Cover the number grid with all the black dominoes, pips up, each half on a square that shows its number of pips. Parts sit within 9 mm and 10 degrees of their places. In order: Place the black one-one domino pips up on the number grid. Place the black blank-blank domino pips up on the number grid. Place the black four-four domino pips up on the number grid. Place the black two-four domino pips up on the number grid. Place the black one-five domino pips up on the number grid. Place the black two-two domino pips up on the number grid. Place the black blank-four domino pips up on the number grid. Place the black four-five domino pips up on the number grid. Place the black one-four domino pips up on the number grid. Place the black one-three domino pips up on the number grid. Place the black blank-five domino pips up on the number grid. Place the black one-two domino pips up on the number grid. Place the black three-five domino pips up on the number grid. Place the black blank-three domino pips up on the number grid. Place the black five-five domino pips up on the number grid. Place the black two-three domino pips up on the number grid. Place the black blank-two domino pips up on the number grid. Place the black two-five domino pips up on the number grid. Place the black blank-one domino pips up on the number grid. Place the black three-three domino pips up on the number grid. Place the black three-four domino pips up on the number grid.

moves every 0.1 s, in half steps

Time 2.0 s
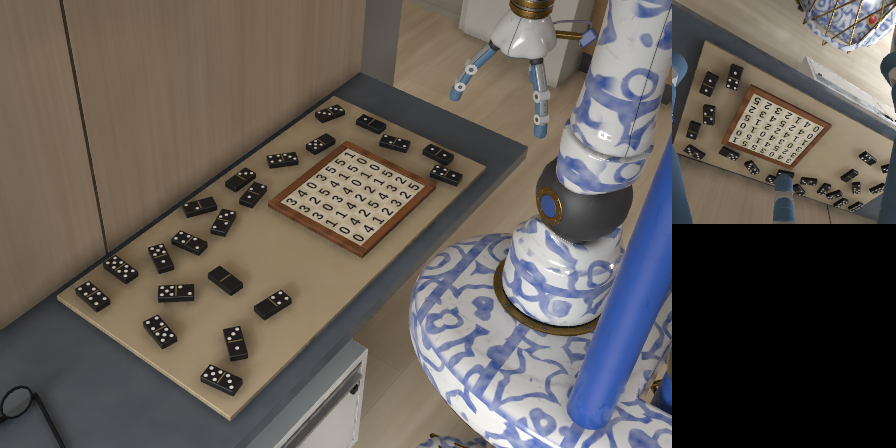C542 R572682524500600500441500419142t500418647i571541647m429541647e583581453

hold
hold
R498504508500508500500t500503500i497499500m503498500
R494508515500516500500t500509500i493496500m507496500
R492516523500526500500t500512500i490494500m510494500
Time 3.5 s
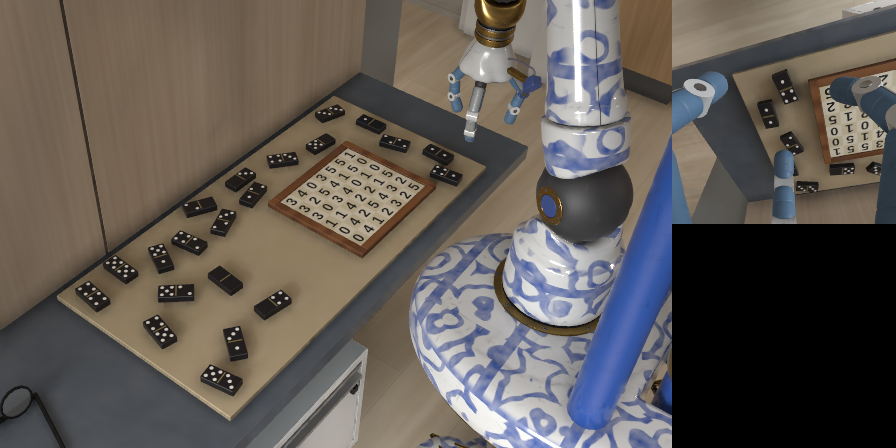C542 R565708545500600499401500487079t500447647i539522647m461522647e568589484

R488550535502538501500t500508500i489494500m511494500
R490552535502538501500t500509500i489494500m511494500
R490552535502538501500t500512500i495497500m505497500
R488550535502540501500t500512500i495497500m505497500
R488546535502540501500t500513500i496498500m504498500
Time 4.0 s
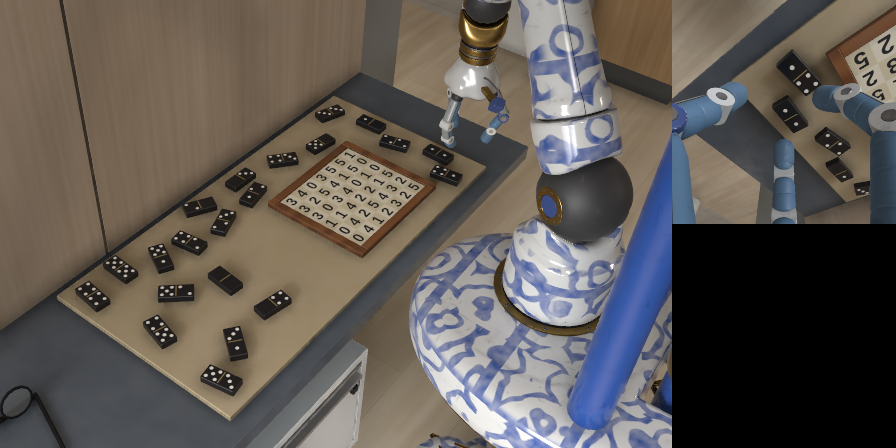C542 R563720554500600500402500520054t500461647i528516647m472516647e561598498

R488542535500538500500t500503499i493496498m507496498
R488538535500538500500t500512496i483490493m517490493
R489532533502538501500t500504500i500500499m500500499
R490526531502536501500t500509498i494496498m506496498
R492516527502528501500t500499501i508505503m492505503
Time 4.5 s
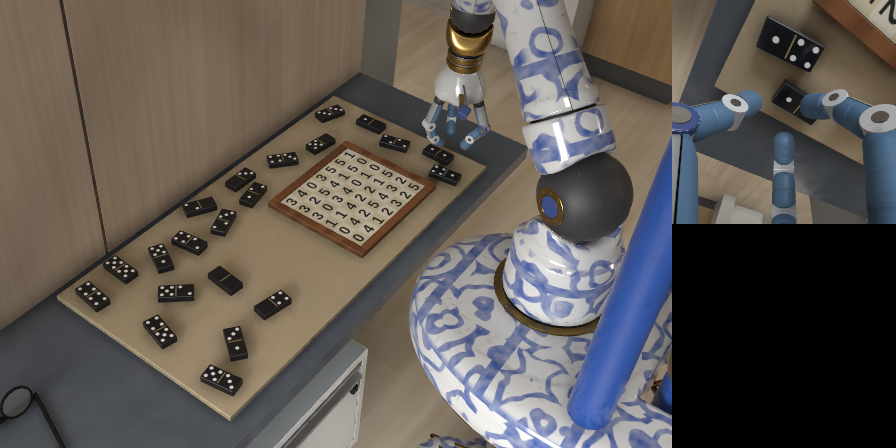C542 R559731563500600499417500556031t500474645i519511644m481511644e555608507

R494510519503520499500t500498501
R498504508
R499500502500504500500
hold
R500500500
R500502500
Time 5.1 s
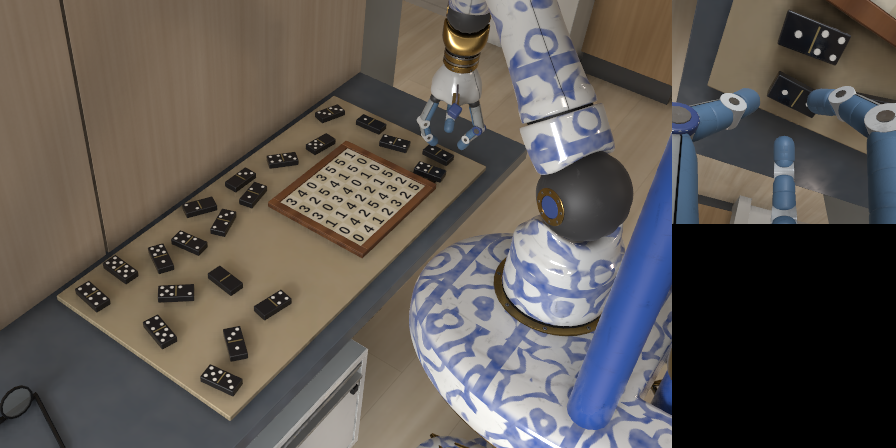C542 R559732565500600500421500562041t500471647i524514646m475514646e553611509

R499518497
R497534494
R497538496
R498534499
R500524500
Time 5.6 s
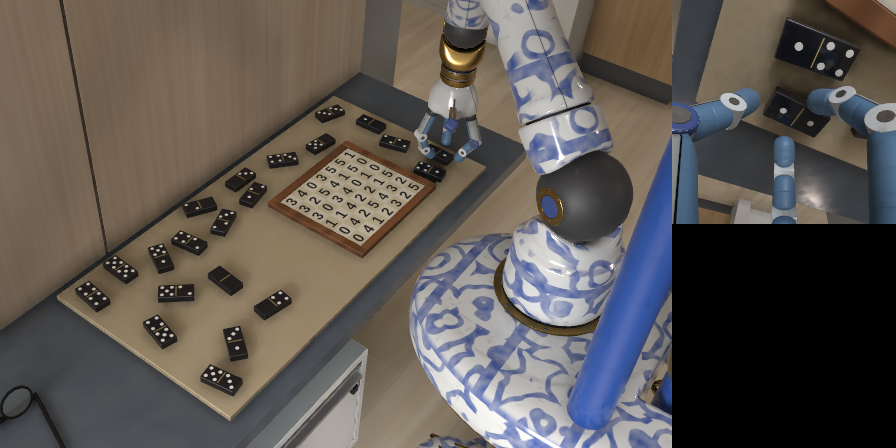C542 R558739565500600500421500562041t500471647i525514646m475514646e553615512

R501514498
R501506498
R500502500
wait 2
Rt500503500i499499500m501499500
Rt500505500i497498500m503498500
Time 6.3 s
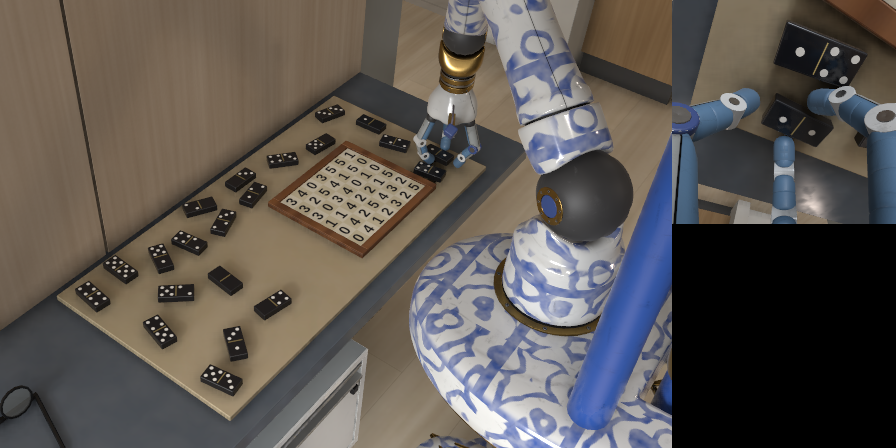C542 R558741565500600500421500562041t500471647i524514646m475514646e553616513

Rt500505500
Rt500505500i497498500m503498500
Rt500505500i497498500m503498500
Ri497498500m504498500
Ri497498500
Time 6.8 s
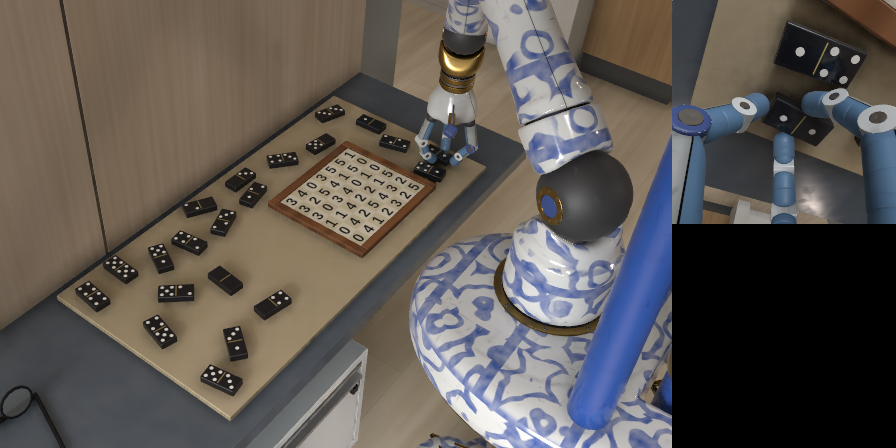C542 R558741565500600500421500562029t500479647i520512646m479512646e553616513

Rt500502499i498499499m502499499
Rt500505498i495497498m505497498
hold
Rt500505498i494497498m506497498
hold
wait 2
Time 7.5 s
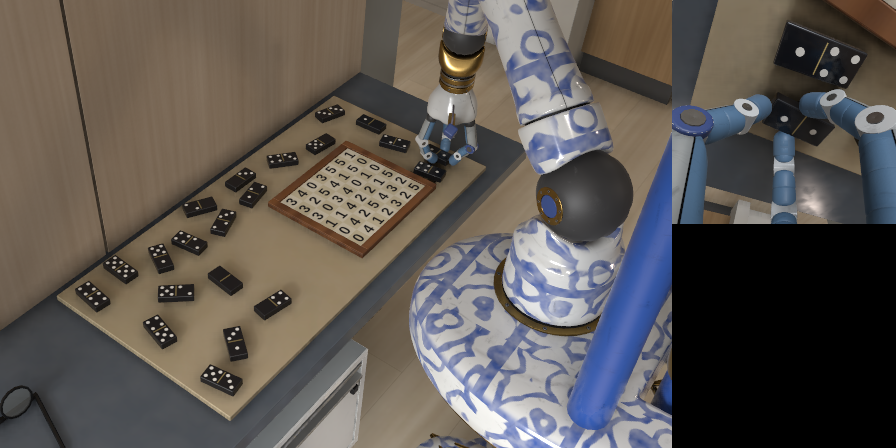C542 R558741565500600500421500562026t500481646i519511646m481511646e553616513

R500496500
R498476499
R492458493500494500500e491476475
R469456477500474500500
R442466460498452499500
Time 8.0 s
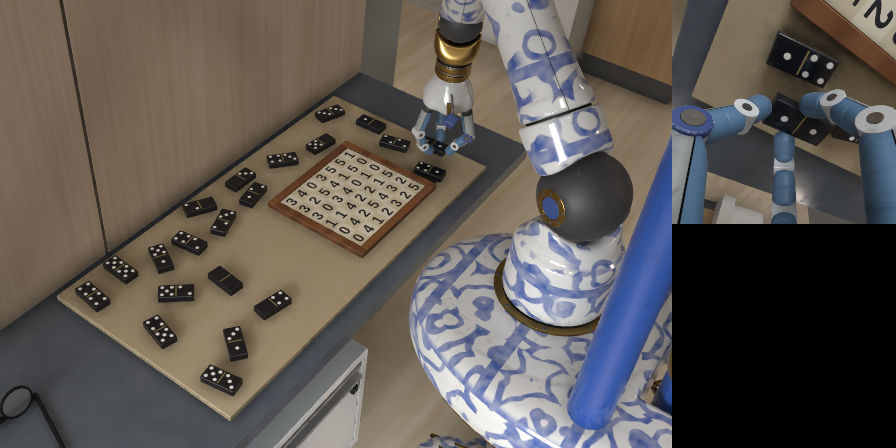C542 R554733561500600500414500551026t500481646i519511646m481511646e551611508

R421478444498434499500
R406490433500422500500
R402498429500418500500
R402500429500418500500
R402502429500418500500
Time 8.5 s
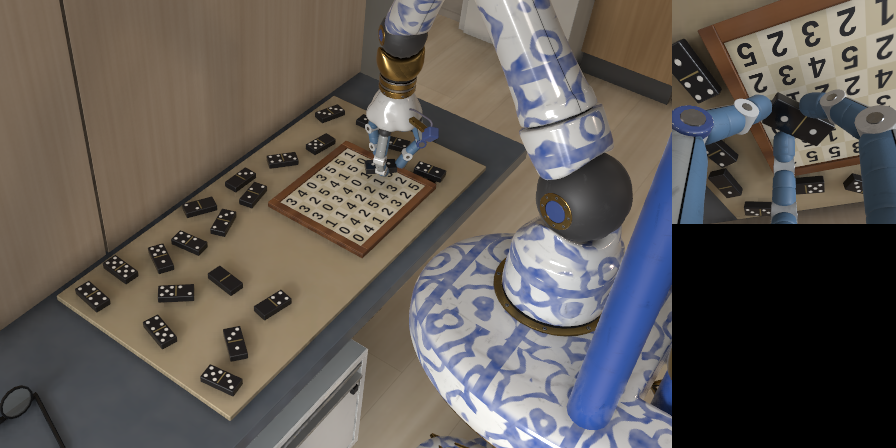C542 R531732545500600500401501487026t500481646i519511646m481511646e546604497

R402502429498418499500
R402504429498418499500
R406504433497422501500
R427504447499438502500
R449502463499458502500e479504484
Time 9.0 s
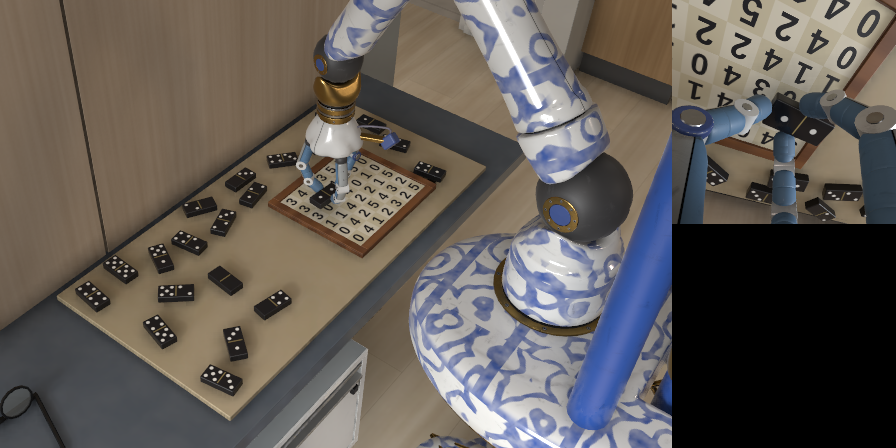C542 R507733527501600500433501426026t500481646i519511646m481511646e539604491

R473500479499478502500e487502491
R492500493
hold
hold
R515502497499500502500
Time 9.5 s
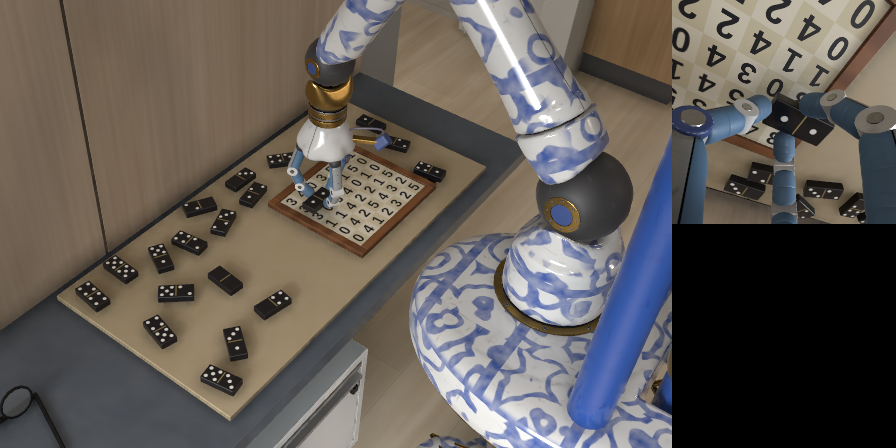C542 R504733525500600500441500419026t500481646i519511646m481511646e537605490

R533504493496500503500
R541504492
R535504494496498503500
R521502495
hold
